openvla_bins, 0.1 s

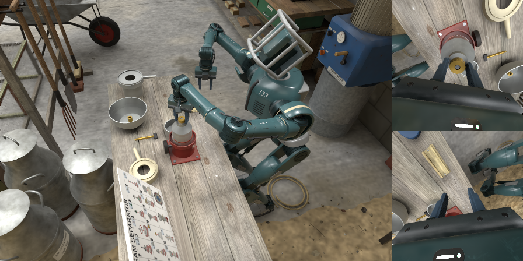R 51 -239 1479, 0 68 73, 100 6 -7, 48. L -68 -54 1265, -1 68 73, -95 -24 20, 41. Base. Camera 1854, 1 -68 -74

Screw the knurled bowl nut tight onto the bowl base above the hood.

128 128 128 128 128 128 110 128 128 128 130 101 98 96 128 128 128
